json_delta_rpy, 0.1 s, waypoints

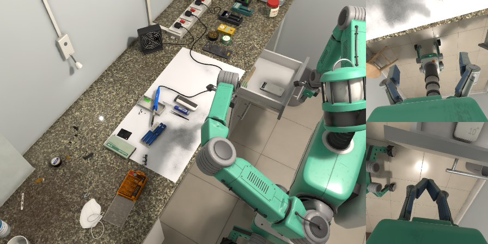R 200 -567 110, 14 0 -99, -1 -100 0, 0. L 471 -48 418, 0 0 -100, 0 -100 0, 116. Base. Camera 202 708 1522, 30 -48 -83, -86 -51 -2

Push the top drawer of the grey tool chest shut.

{"right": {"position": {"x": 7.6, "y": 1.0, "z": -40.1}, "rotation": {"roll": 0.0, "pitch": 2.2, "yaw": 0.0}}, "left": {"position": {"x": 0.4, "y": -0.2, "z": -0.2}}}
